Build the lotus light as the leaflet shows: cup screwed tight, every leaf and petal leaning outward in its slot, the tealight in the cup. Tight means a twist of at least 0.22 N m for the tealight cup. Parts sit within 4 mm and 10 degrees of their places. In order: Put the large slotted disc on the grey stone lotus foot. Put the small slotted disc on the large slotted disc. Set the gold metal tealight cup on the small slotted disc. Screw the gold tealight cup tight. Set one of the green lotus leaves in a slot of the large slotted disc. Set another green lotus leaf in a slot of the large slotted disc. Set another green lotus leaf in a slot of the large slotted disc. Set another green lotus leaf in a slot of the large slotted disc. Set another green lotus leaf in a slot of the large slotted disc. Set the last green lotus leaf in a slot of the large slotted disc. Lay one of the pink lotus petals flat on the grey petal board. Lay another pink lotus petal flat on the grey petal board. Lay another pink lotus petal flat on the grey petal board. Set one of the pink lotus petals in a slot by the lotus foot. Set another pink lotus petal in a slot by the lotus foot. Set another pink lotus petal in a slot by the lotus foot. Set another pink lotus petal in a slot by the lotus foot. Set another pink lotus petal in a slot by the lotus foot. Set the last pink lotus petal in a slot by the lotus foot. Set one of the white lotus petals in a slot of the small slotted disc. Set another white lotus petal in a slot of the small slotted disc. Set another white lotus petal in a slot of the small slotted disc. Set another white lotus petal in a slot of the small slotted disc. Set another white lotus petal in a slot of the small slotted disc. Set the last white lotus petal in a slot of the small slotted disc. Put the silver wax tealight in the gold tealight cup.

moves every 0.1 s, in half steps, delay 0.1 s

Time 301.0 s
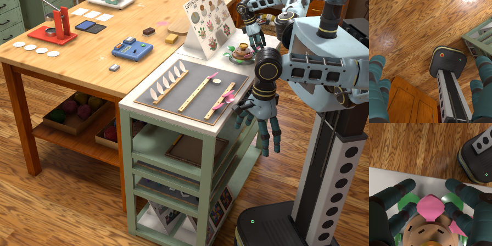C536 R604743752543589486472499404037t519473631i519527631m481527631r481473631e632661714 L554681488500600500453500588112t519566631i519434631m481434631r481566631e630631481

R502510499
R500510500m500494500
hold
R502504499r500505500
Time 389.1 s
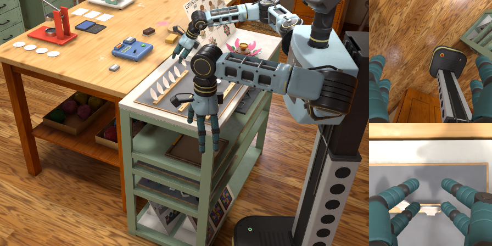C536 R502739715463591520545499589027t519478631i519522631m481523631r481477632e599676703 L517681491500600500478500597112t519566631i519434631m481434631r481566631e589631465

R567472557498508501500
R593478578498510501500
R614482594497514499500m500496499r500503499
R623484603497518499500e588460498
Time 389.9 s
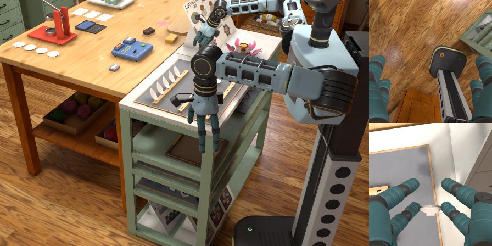C536 R533734741465591524558501581027t519478631i519522631m481523631r481477630e623664702 L517681491500600500478500597112t519566631i519434631m481434631r481566631e589631465

R629484607500522500500
R623484605500520500500r500504500e548490484
R615486598500518500500e535502490
R604488588500516500500
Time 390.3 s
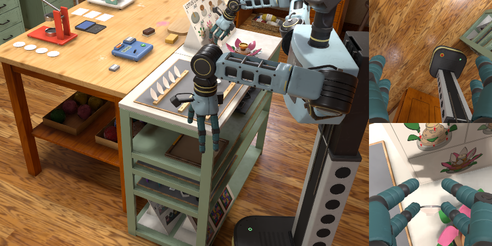C536 R553731758468591527567502574027t519478631i519522631m481523631r481477630e631662700 L517681491500600500478500597112t519566631i519434631m481434631r481566631e589631465

R591492574500512500500
R576500561500508500500m500496499
R553514541
R530526521
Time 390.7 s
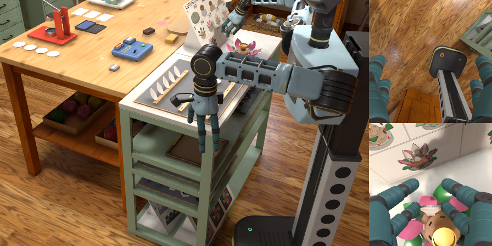C536 R568731771469591528572503569027t519478631i519522631m481523631r481478631e634663699 L517681491500600500478500597112t519566631i519434631m481434631r481566631e589631465

R512526507
hold
hold
hold
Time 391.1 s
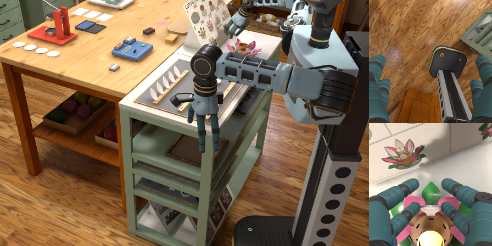C536 R570735773470591529572502569027t519478631i519522631m481523631r481478631e633664699 L516681491500600500478500597112t519566631i519434631m481434631r481566631e589631465

hold
Rm500495499
hold
R506498495
R512500488502500499500
R517500481
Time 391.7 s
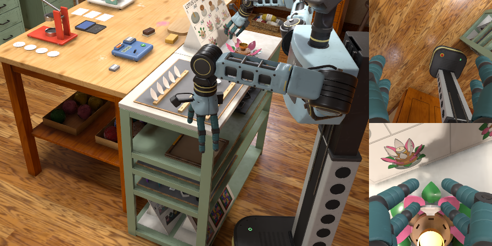C536 R570735772470591529572502569027t519478631i519522631m481522631r481477631e634664699 L516681491500600500478500597112t519566631i519434631m481434631r481566631e589631465

R521500479
R517502481502500499500
R514508487m500496499
R505510493
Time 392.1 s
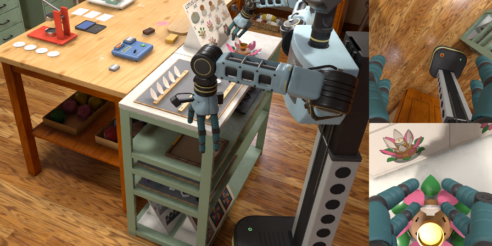C536 R573735769470591530572501569027t519478631i519522631m481522631r481477631e637662698 L517681491500600500478500597112t519566631i519434631m481434631r481566631e589631465

R504510498r500505500
R502510499
R503510496r500505499
R503508496
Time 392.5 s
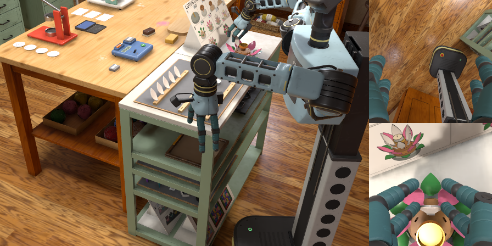C536 R573737769470591530572501569027t519478631i519522631m481522631r481477632e637662698 L517681491500600500478500597112t519566631i519434631m481434631r481566631e589631465

hold
hold
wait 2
R504502498
R504506498
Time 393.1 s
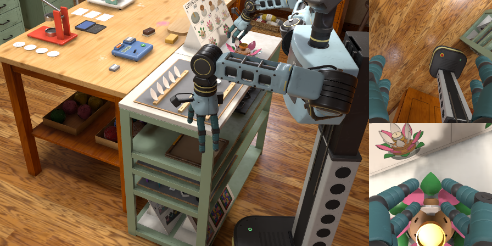C536 R573738769470591530572501569027t519478631i519522631m481522631r481478631e636662698 L517681491500600500478500597112t519566631i519434631m481434631r481566631e589631465

R502508499
R501508497r500505498
hold
Rt500495500i500505500m500501500r500500499
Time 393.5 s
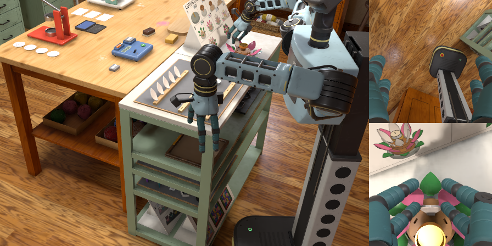C536 R573740769470591530572501569027t519478631i519522631m481522631r481478631e636663698 L517681491500600500478500597112t519566631i519434631m481434631r481566631e589631465

Rr500499499
Rm500502500r500498499
Rr500498499
Rm500502500r500498500
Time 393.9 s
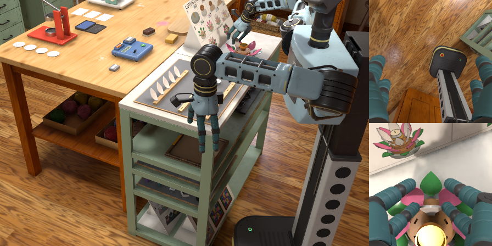C536 R573740769470591530572501569036t519473631i519526631m481524631r481476630e636663698 L517681491500600500478500597112t519566631i519434631m481434631r481566631e589631465

Rm500502500r500497501
Rm500502500
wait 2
R501472497
R494448492
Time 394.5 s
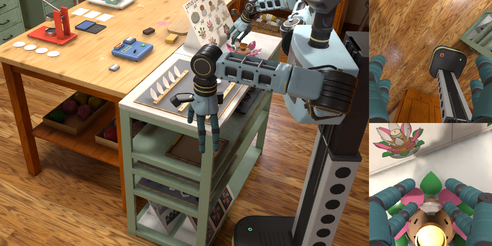C536 R573740769470591530572501569037t519473631i519527631m481526631r481473631e636662698 L517681491500600500478500597112t519566631i519434631m481434631r481566631e589631465

R470434470
R442440444500496500500e501482497
R413458420500492500500e488488503
R394474404500488500500
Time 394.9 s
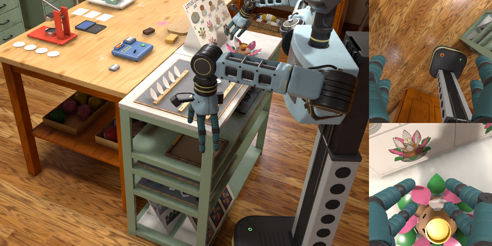C536 R567731764470591530572501570037t519473631i519527631m481527631r481473631e637659697 L517681491500600500478500597112t519566631i519434631m481434631r481566631e589631465

R384488396500484500500
R380494393500482500500
R380498393500482500500
R382498392498480501500
